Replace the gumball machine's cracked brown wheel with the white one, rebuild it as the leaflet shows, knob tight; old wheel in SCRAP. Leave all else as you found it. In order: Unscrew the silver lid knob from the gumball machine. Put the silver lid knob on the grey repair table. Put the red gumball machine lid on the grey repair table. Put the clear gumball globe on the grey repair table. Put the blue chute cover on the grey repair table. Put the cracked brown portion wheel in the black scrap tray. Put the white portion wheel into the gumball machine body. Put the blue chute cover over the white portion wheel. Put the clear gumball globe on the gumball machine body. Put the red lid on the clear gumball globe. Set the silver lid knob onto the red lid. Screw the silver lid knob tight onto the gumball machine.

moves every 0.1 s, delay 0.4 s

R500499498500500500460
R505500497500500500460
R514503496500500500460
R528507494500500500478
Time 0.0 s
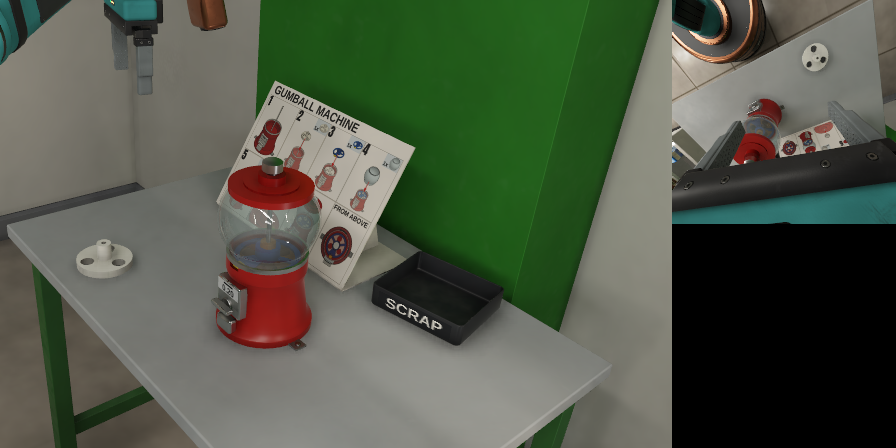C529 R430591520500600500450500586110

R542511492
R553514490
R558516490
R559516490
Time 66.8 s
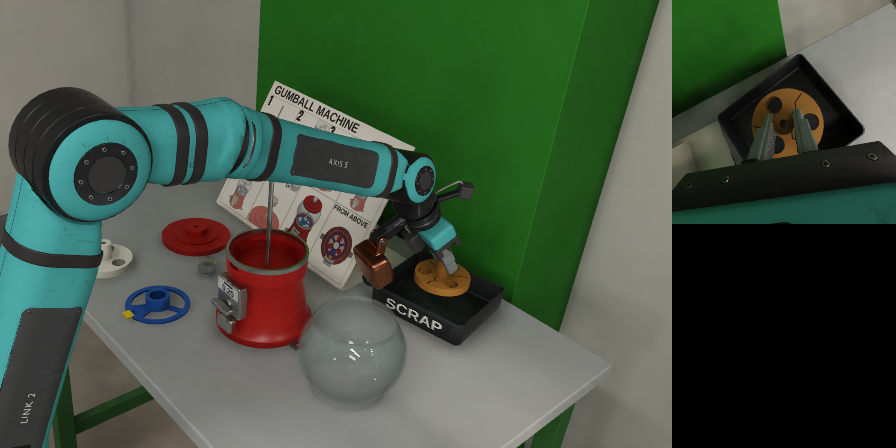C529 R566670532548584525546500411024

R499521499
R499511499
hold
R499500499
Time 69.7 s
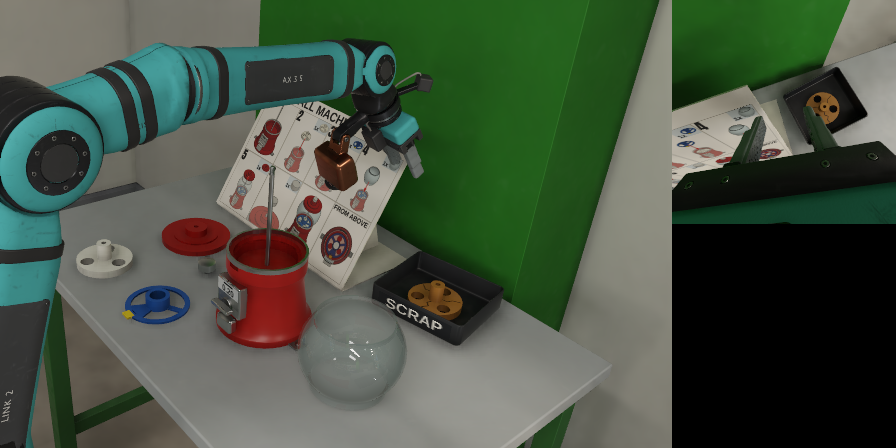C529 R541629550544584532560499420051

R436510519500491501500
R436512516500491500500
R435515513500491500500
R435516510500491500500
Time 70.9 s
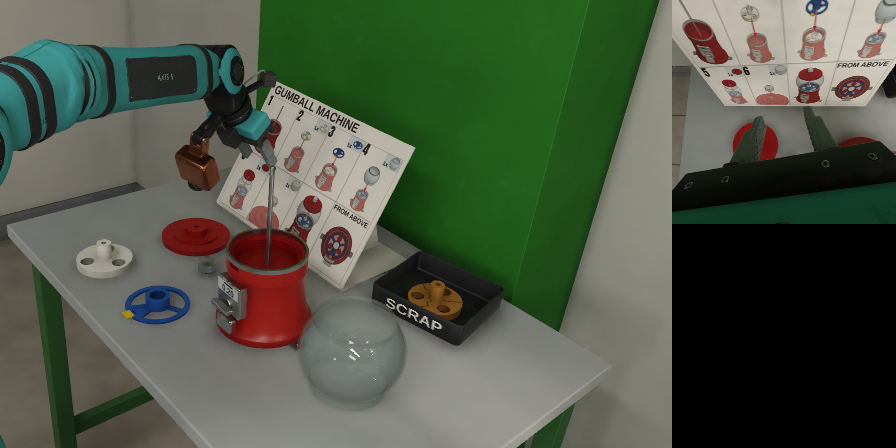C529 R474642567532584545582500442051

R438525486500491501500
R439525483500491501500
R440527481500491500500
R442527479500491501500
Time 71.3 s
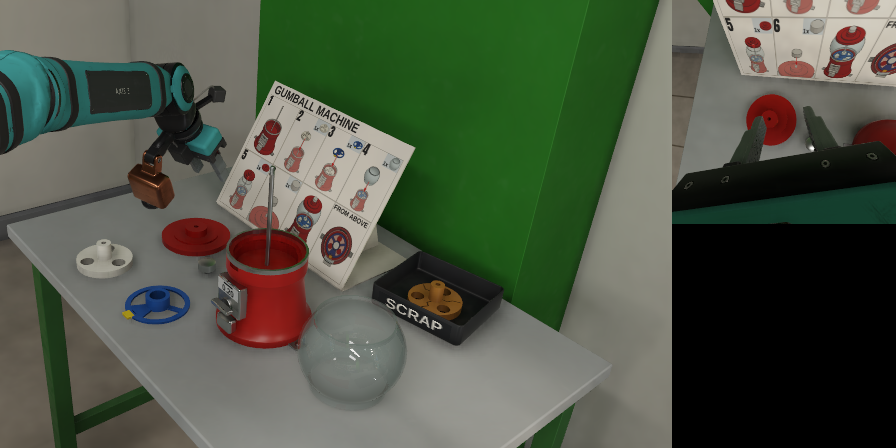C529 R452650565527583548587499451051

R443528476500492501500
R447529475499493501500
R451530474500495501500
R462528478
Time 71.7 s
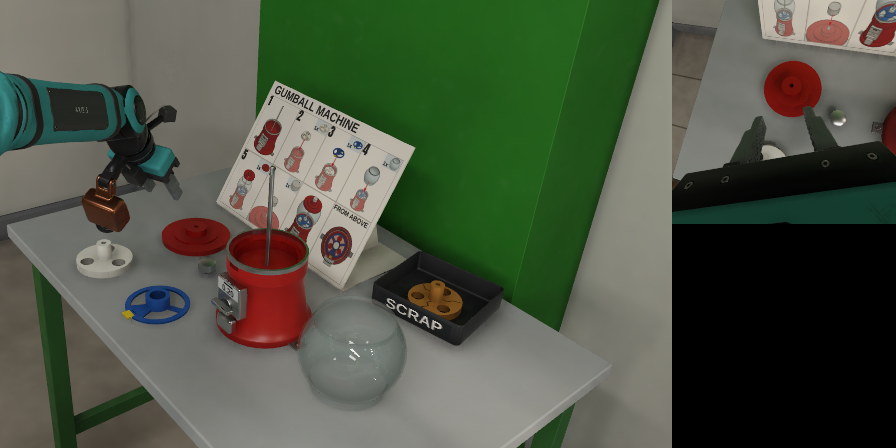C529 R430660559522583551592499461051

R475524485500498501500
R487517491
hold
hold
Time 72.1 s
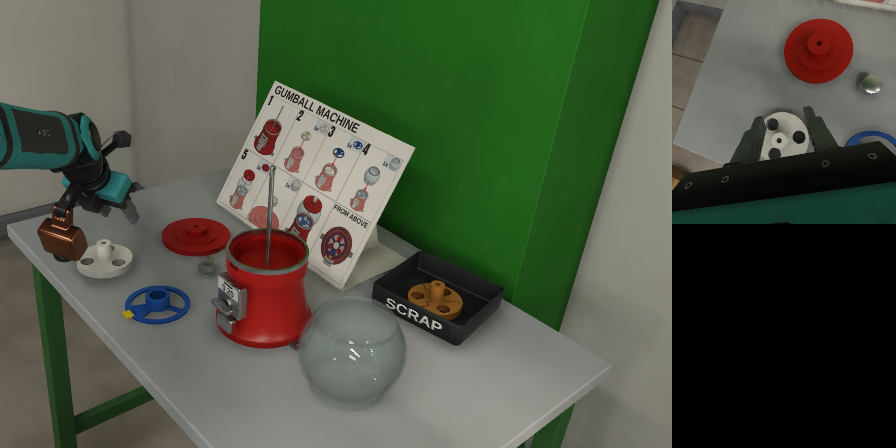C529 R412670551518584552595500468051

hold
hold
R500508499
R500517500500499499500
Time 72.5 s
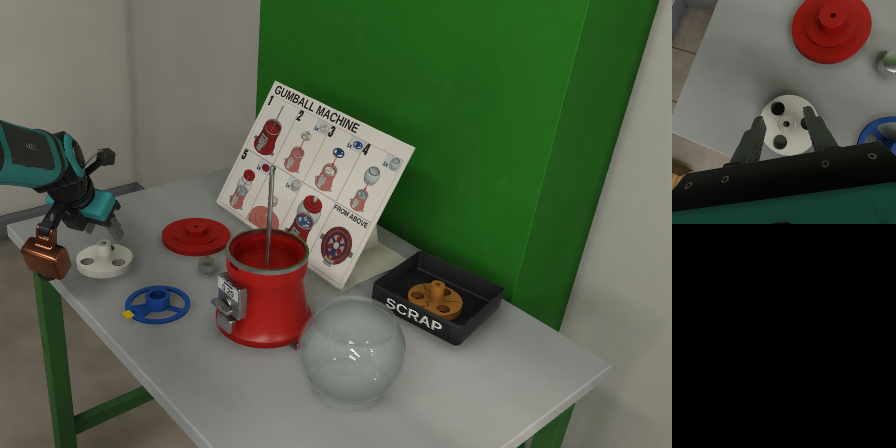C529 R408676548517584552595500469051

R499523500
R499520499
R499513498
hold
hold
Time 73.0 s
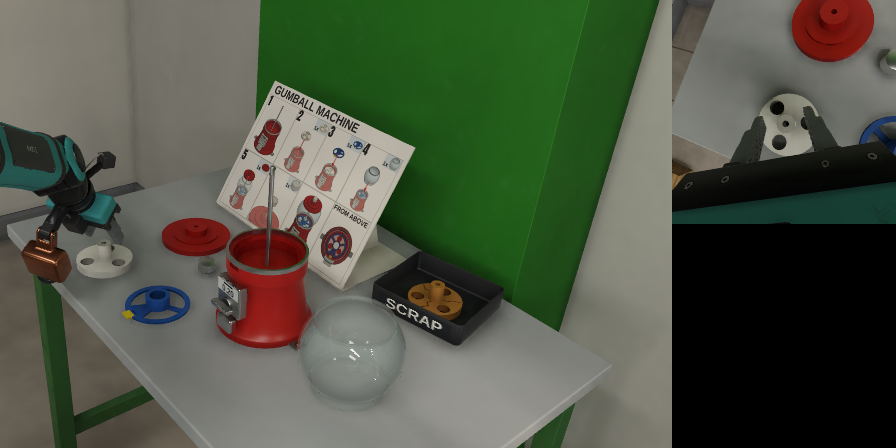C529 R408679548517584552595500469051

R500499499500500501460
R500498499500500501460
R500498499500500500460
R500498499500500500473
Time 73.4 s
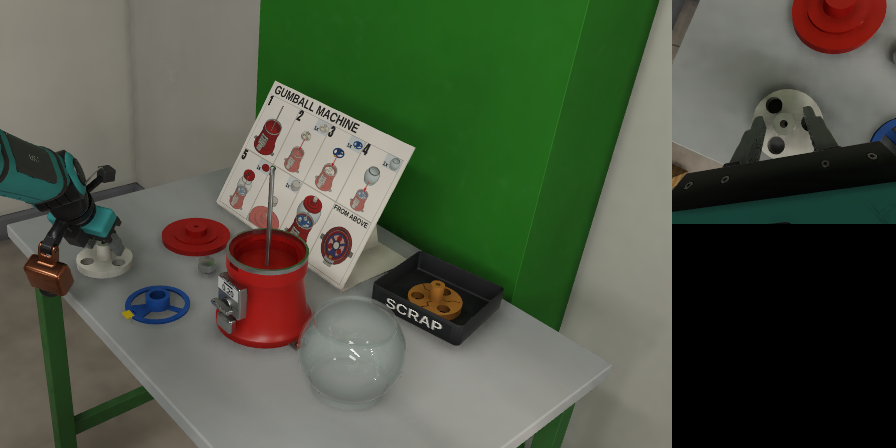C529 R407685548517584552595499470051

R500497499
R500488499
R500476499
R500459498500501500500
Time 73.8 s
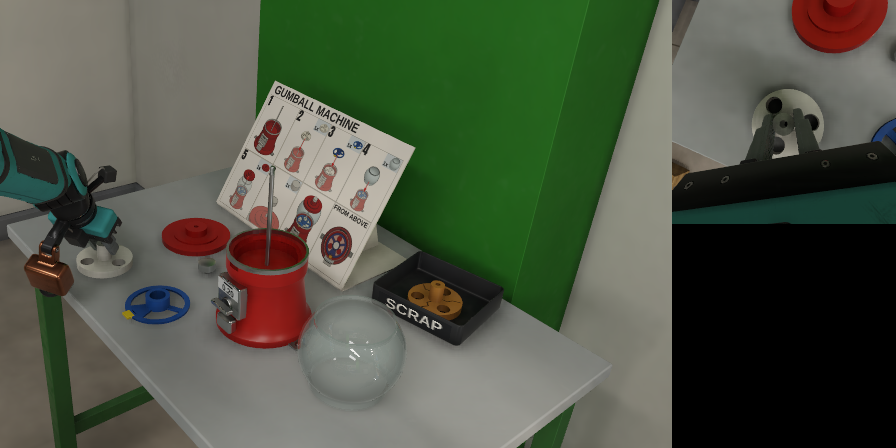C529 R408685548516584552595500470025

R502446497500502499500
R509438494500505499500
R517438491500509500500
R526440488501513500500
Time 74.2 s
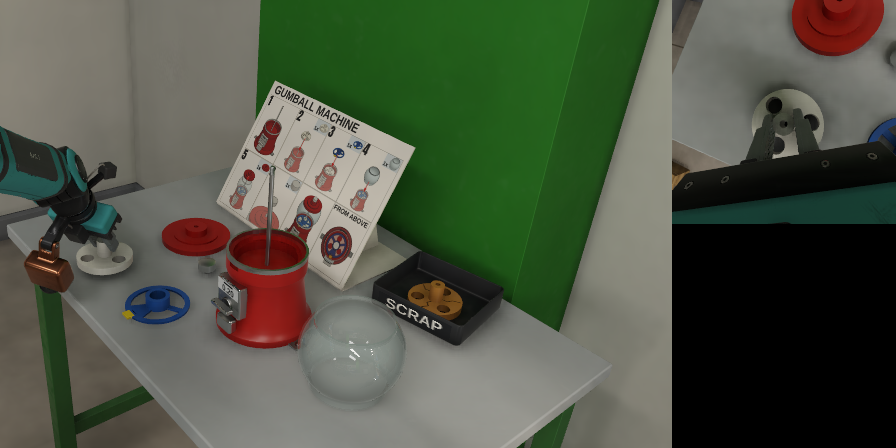C529 R408681548516584552595500470025

R532443485501516500500
R537446483501517499500
R541449481500517499500
R544452480500517499500
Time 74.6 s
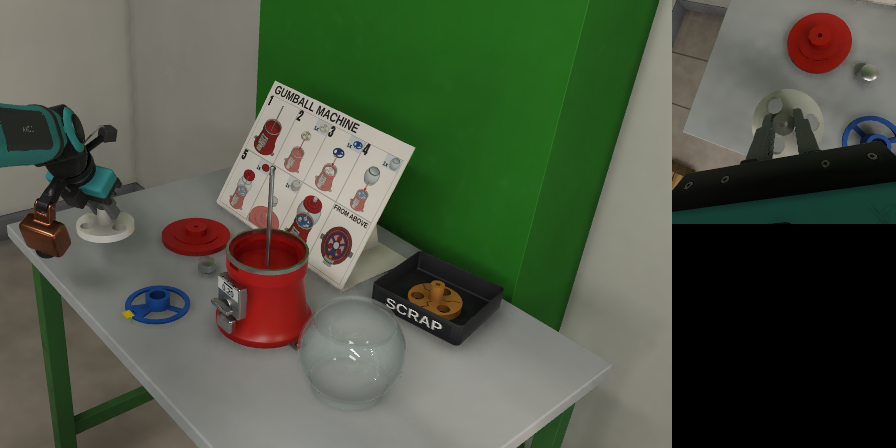C529 R410662547519584551594500465025

R546454479500517499500
R547455478500517499500
R548457477500517500500
R550459477500517500500
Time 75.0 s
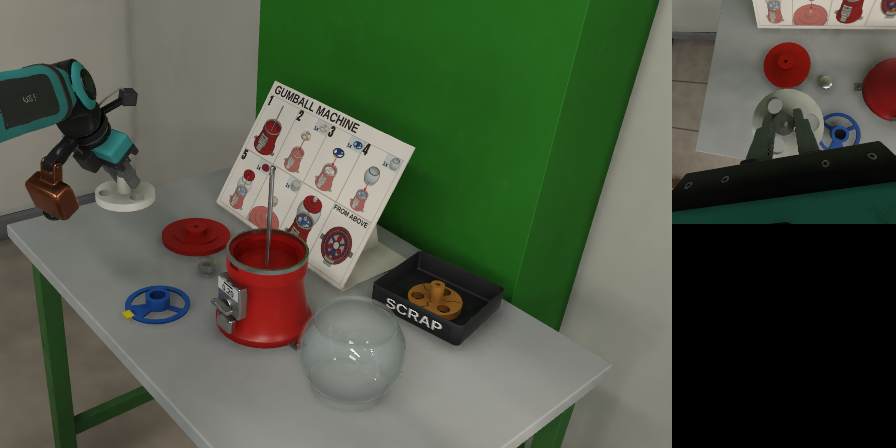C529 R423643541528584546585500448025

R551461476500517499500
R552462476500517499500
R552464475500517499500
R553466475500518499500
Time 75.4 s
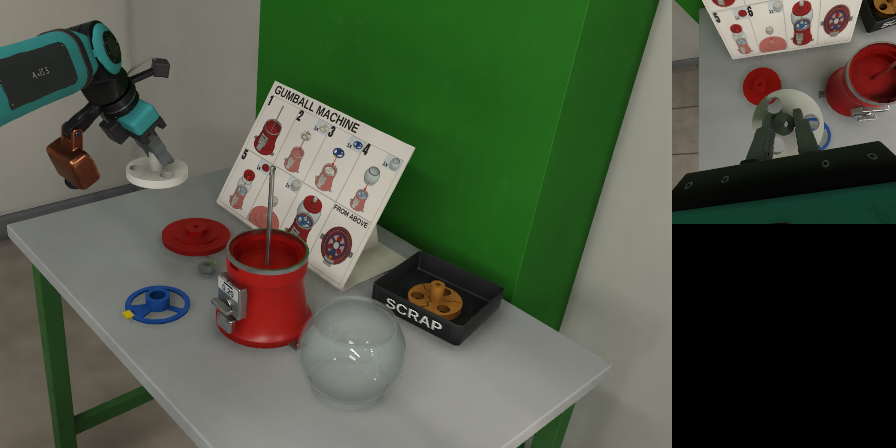C529 R439628534537584540573500432025

R554468474500518499500
R556472474500517499500
R555478474500515499500
R549491477500512499500
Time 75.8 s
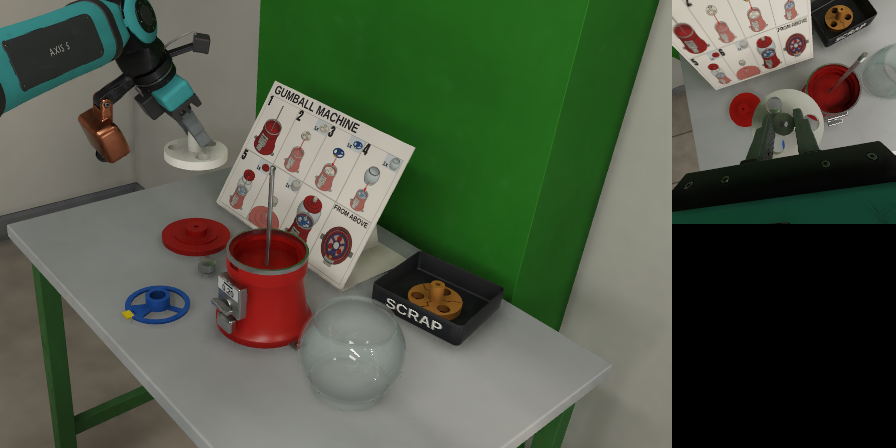C529 R457614526544584532558500419025

R539504481500508499500
R524513488500505499500
R512516494
R503512498
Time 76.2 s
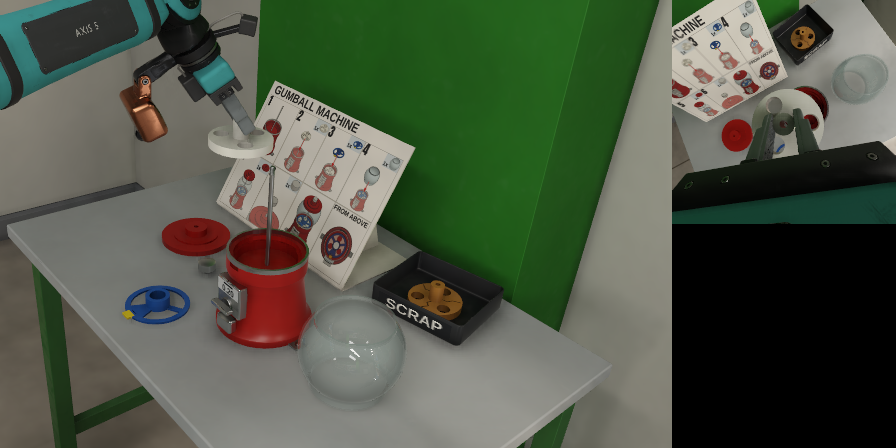C529 R476605518549584522541500409025

hold
hold
hold
R500502499
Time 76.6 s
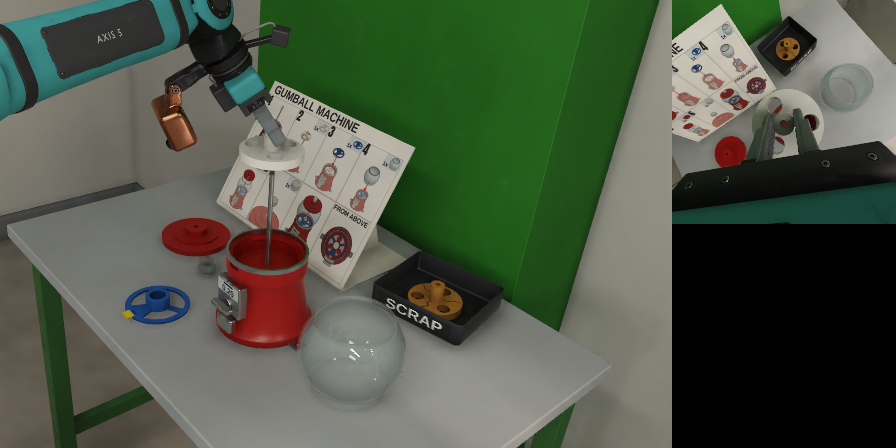C529 R487608513551584518534500406025

R500506499
R500508499
R500507499
R499504499
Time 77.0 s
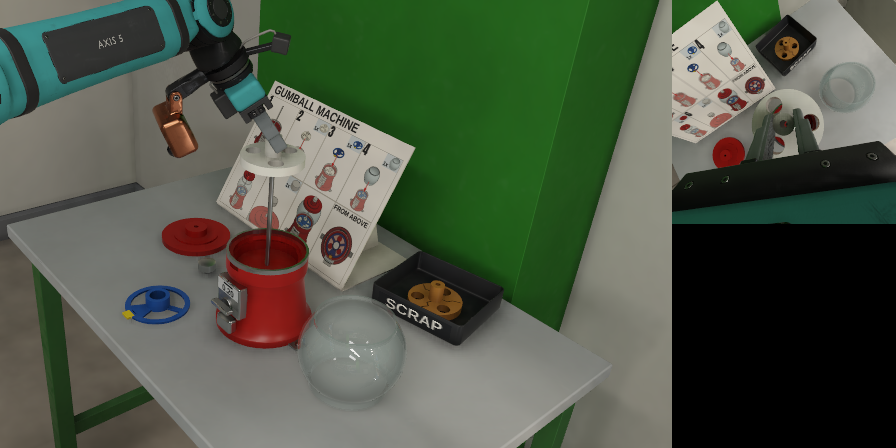C529 R487609513551584518533500406025

hold
hold
hold
R500510498
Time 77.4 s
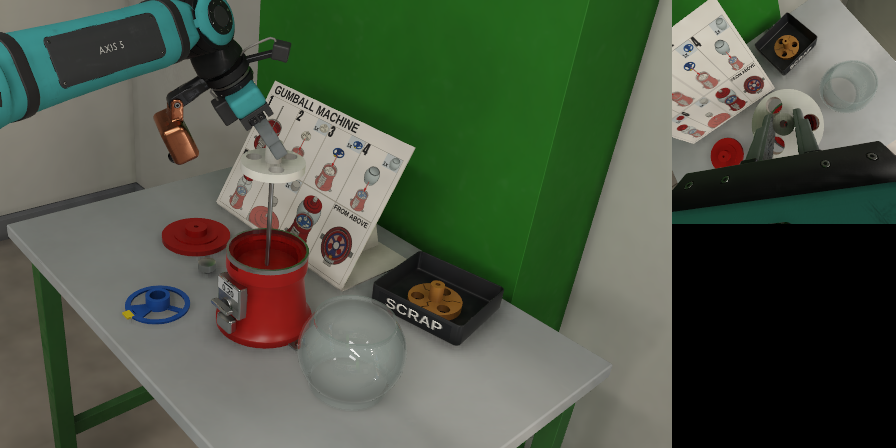C529 R487612513551584518533500406025

R500523498
R500539499
R499548499
R499553499
R499555499
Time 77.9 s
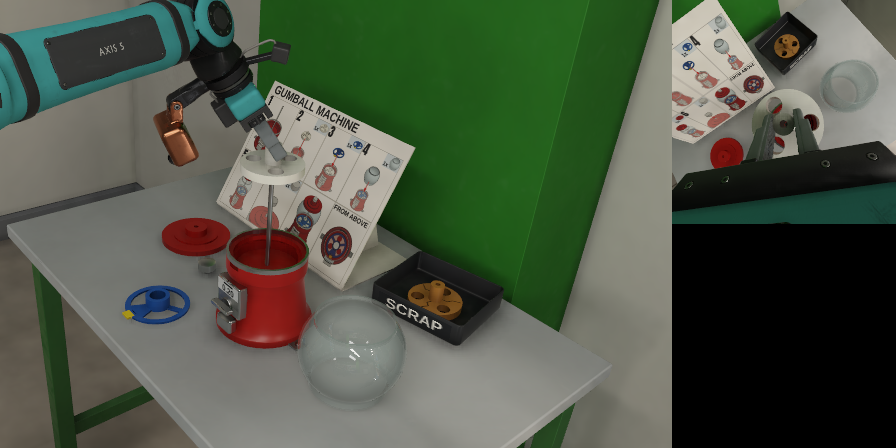C529 R487613513551584518533500406025

R499555499
R499554499
R499546499
R499537499
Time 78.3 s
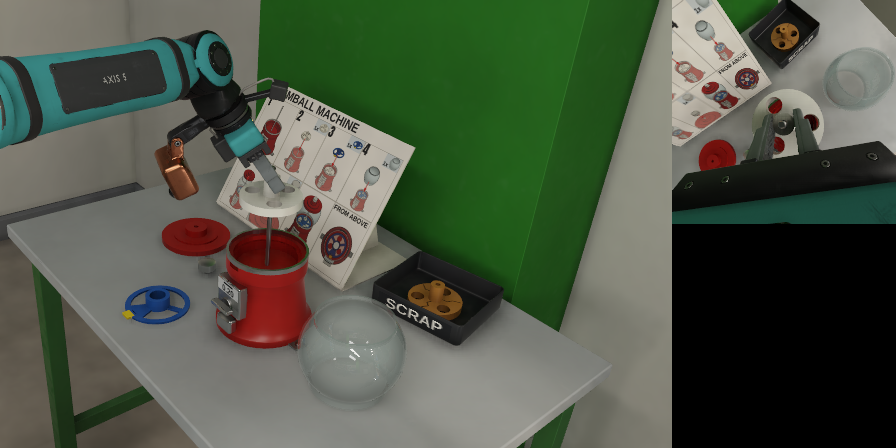C529 R487629513552584518533500406025

R499527499
R499519499
R499510499
R499504499
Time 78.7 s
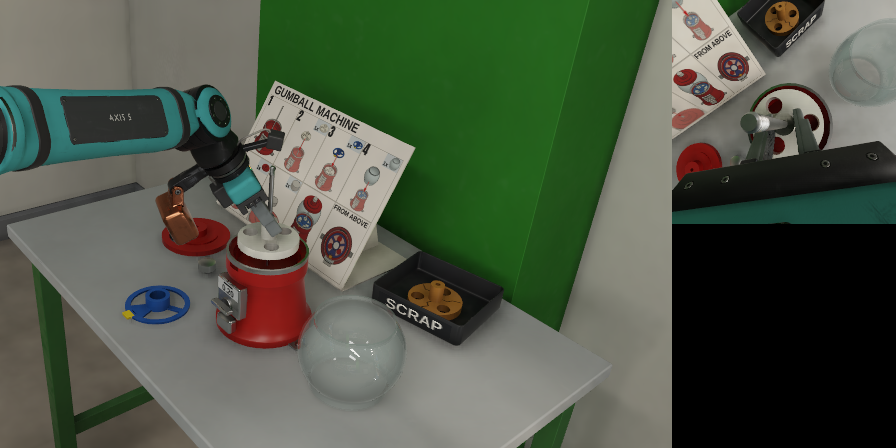C529 R487648513552584518533500406025

hold
hold
R500501499500500500525
hold
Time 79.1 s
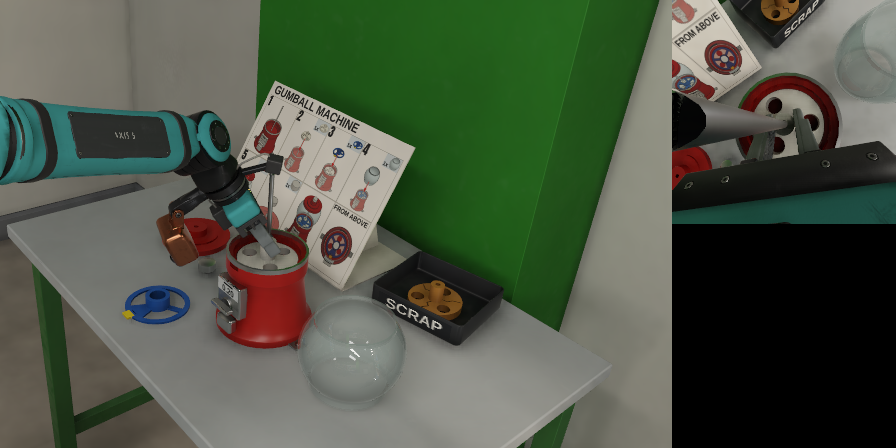C529 R487657513552584518533500406025

hold
hold
R499496499
R494489498
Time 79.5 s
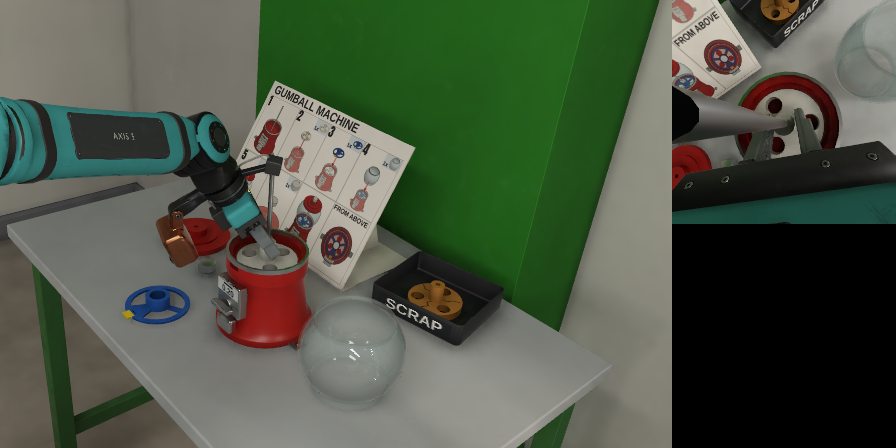C529 R487657513552584518533500406040

R488479495
R478466492
R469460490
R460469493
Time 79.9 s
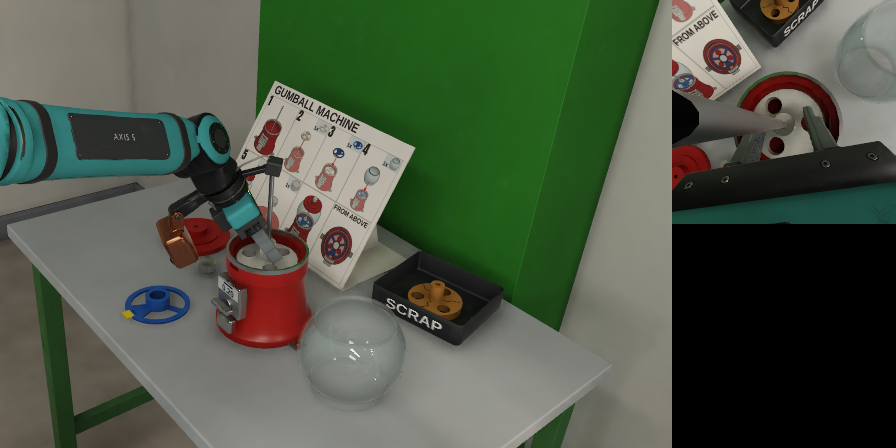C529 R487657513552584518533500406050

R453485497
R450510502
R449527505500500501512
R451541508
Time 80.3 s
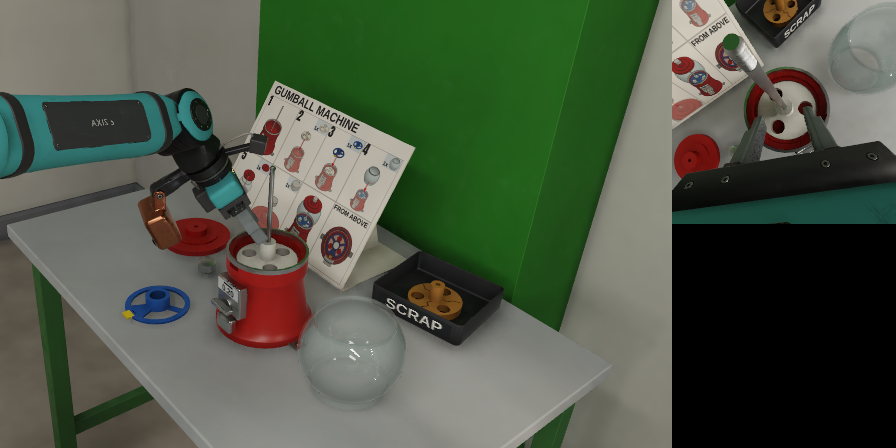C529 R479646511552584518533500406050

R454547509
R457551510500500500500
R459553510
R463552509
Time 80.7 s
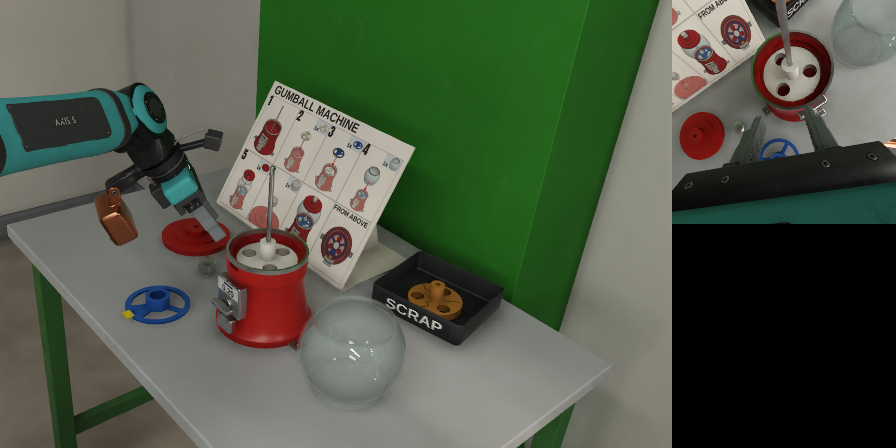C529 R462649511552584518533500406061

R469549508
R478540505
R487529503
R494515501
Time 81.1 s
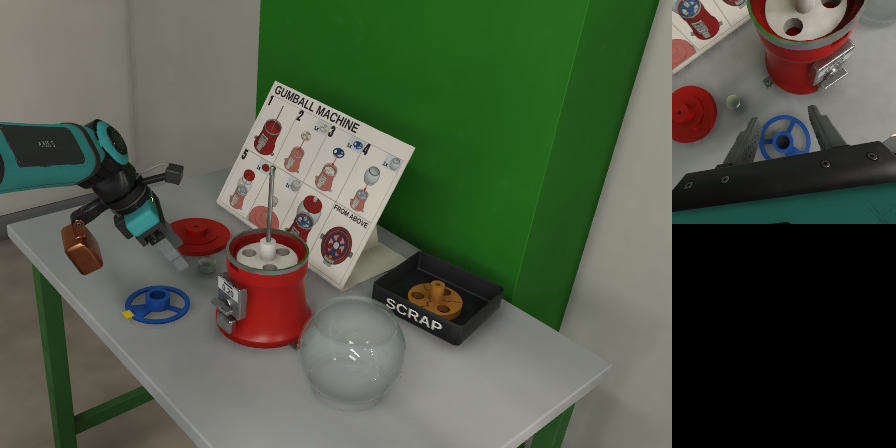C529 R447667515552583518533500406062

R498507499
R499501499
hold
hold
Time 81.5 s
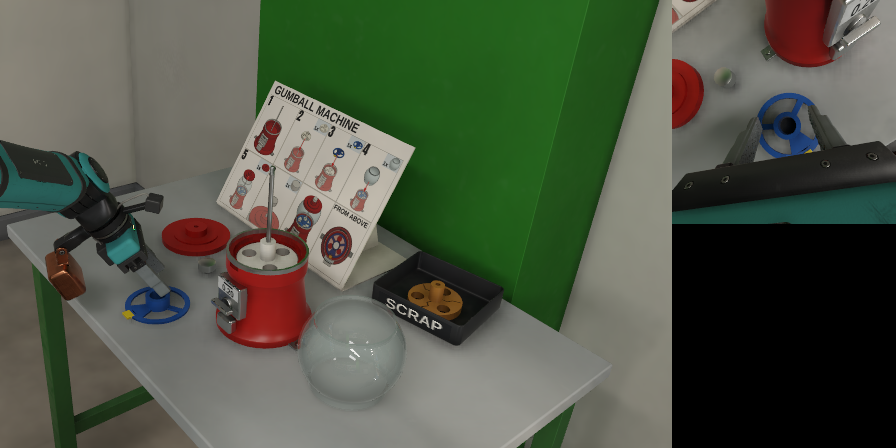C529 R440680517552583518533500406062

hold
R500507499
R500514499
R499519499
R499518499
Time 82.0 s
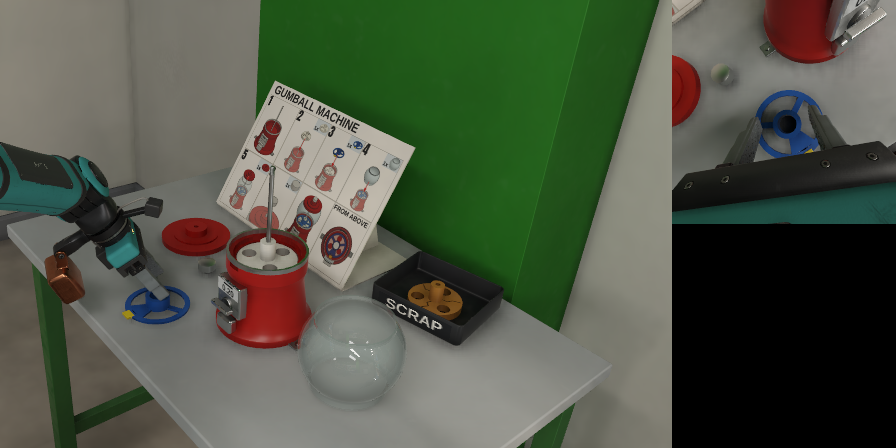C529 R440681517552584518533500406062

R499512499
hold
hold
R500498499500500500460
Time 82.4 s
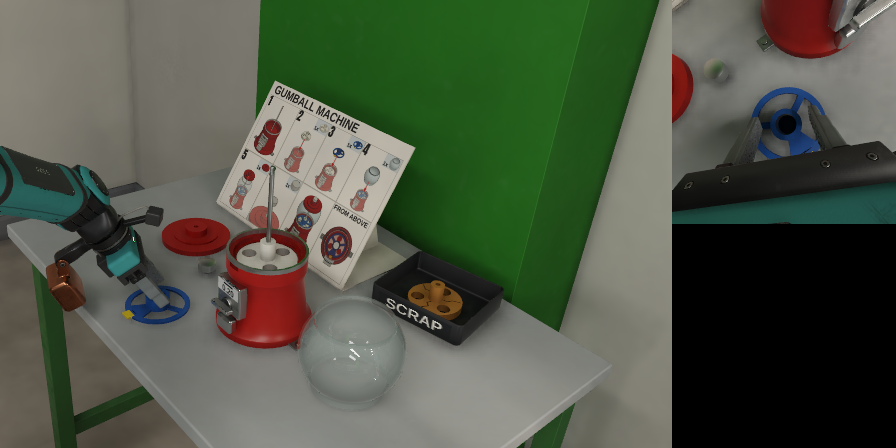C529 R440686517552584518533500406062

R500498499500500500460
R500499499500500500460
R499499499500500500462
R499497499
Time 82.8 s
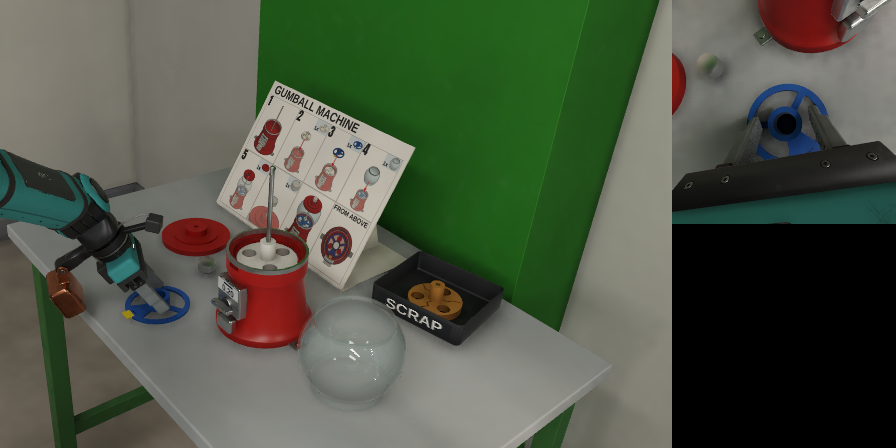C529 R440689517552584518533500406062

R500487499
R500474499
R500456499
R501442498
